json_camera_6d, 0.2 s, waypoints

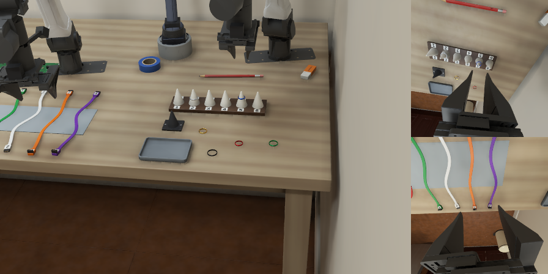R -380 -96 1223, 8 83 54, 100 -7 -4, 75. L 85 -197 1282, 4 81 59, 99 6 -15, 28. Camera 746, -6 -80 -59
{"right": {"position": [-0.380, -0.096, 1.223], "rotation": [-0.007, -0.546, 0.838, 0.997, -0.068, -0.037], "gripper": 0.075}, "left": {"position": [0.085, -0.197, 1.282], "rotation": [0.156, -0.584, 0.797, 0.987, 0.057, -0.152], "gripper": 0.028}}

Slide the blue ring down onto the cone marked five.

{"right": {"position": [-0.380, -0.096, 1.223], "rotation": [-0.007, -0.546, 0.838, 0.997, -0.068, -0.036], "gripper": 0.075}, "left": {"position": [0.085, -0.198, 1.283], "rotation": [0.156, -0.587, 0.795, 0.987, 0.056, -0.152], "gripper": 0.028}}
